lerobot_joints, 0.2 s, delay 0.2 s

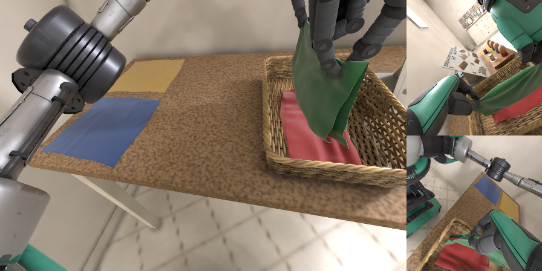R joints 141 36 -89 96 132 -83 -34, 470 -36 988, 2 -17 -99, -15 97 -17, 0, tips 16 39 124, 17 54 125, 7 45 63, -11 43 56, -22 42 51. L joints 119 19 -65 58 111 -80 -38, 649 -7 990, 3 -17 -99, -15 97 -17, 0, tips 15 -40 125, 21 -52 126, 6 -45 62, -10 -43 56, -22 -42 51. Torso joints 82. Base. Head 22 28. Camera 242 34 1095, 59 33 -74, 35 -93 -14
{"right_j1.pos": 141.0, "right_j2.pos": 36.4, "right_j3.pos": -88.7, "right_j4.pos": 95.9, "right_j5.pos": 132.0, "right_j6.pos": -83.2, "right_j7.pos": -33.8, "right_grip.pos": 0, "right_thumb_x.pos": 15.7, "right_thumb_y.pos": 39.1, "right_thumb_z.pos": 123.5, "right_index_x.pos": 17.1, "right_index_y.pos": 53.6, "right_index_z.pos": 124.5, "right_middle_x.pos": 6.6, "right_middle_y.pos": 45.0, "right_middle_z.pos": 62.5, "right_ring_x.pos": -10.5, "right_ring_y.pos": 43.2, "right_ring_z.pos": 55.8, "right_little_x.pos": -21.7, "right_little_y.pos": 41.8, "right_little_z.pos": 50.6, "left_j1.pos": 118.9, "left_j2.pos": 19.1, "left_j3.pos": -65.2, "left_j4.pos": 58.1, "left_j5.pos": 111.4, "left_j6.pos": -80.2, "left_j7.pos": -38.0, "left_grip.pos": 0, "left_thumb_x.pos": 15.4, "left_thumb_y.pos": -39.5, "left_thumb_z.pos": 125.3, "left_index_x.pos": 20.9, "left_index_y.pos": -52.1, "left_index_z.pos": 126.2, "left_middle_x.pos": 6.2, "left_middle_y.pos": -45.2, "left_middle_z.pos": 62.4, "left_ring_x.pos": -9.9, "left_ring_y.pos": -43.1, "left_ring_z.pos": 56.0, "left_little_x.pos": -22.0, "left_little_y.pos": -42.0, "left_little_z.pos": 50.9, "t1.pos": 81.5, "forward.pos": 0.0, "left.pos": 0.0, "turn_left.pos": 0.0, "pan.pos": 22.1, "tilt.pos": 28.0}

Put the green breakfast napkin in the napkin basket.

{"right_j1.pos": 139.3, "right_j2.pos": 41.8, "right_j3.pos": -88.8, "right_j4.pos": 98.1, "right_j5.pos": 130.1, "right_j6.pos": -86.1, "right_j7.pos": -36.6, "right_grip.pos": 0, "right_thumb_x.pos": 15.9, "right_thumb_y.pos": 48.5, "right_thumb_z.pos": 120.4, "right_index_x.pos": 18.5, "right_index_y.pos": 44.5, "right_index_z.pos": 121.3, "right_middle_x.pos": 6.5, "right_middle_y.pos": 45.1, "right_middle_z.pos": 62.8, "right_ring_x.pos": -10.7, "right_ring_y.pos": 43.5, "right_ring_z.pos": 55.7, "right_little_x.pos": -21.2, "right_little_y.pos": 41.9, "right_little_z.pos": 50.4, "left_j1.pos": 117.2, "left_j2.pos": 14.2, "left_j3.pos": -65.1, "left_j4.pos": 55.8, "left_j5.pos": 109.5, "left_j6.pos": -76.3, "left_j7.pos": -37.8, "left_grip.pos": 0, "left_thumb_x.pos": 15.8, "left_thumb_y.pos": -55.8, "left_thumb_z.pos": 119.6, "left_index_x.pos": 19.2, "left_index_y.pos": -35.8, "left_index_z.pos": 119.8, "left_middle_x.pos": 6.2, "left_middle_y.pos": -45.0, "left_middle_z.pos": 62.6, "left_ring_x.pos": -10.0, "left_ring_y.pos": -43.4, "left_ring_z.pos": 55.9, "left_little_x.pos": -21.6, "left_little_y.pos": -42.0, "left_little_z.pos": 50.8, "t1.pos": 81.5, "forward.pos": 0.0, "left.pos": 0.0, "turn_left.pos": 0.0, "pan.pos": 22.0, "tilt.pos": 28.0}
